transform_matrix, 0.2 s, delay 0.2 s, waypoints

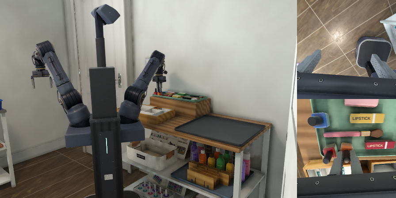R 515 -474 178, 0 0 -100, -76 -65 0, 15. L 400 436 275, 0 0 -100, 0 -100 0, 110. Base. Camera -1534 2 552, 96 -18 -21, -19 -98 -2
right matrix: 0.654 -0.757 0.001 0.515 -0.757 -0.654 -0.004 -0.474 0.004 0.002 -1.000 0.178; gripper: 0.015
left matrix: 1.000 0.000 -0.002 0.400 0.000 -1.000 -0.001 0.436 -0.002 0.001 -1.000 0.275; gripper: 0.110
base: 0.000 0.000 0.000

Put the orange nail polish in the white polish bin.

right matrix: 0.654 -0.756 0.002 0.516 -0.756 -0.654 -0.004 -0.474 0.004 0.001 -1.000 0.195; gripper: 0.007
left matrix: 1.000 0.000 -0.002 0.400 0.000 -1.000 -0.001 0.437 -0.002 0.001 -1.000 0.274
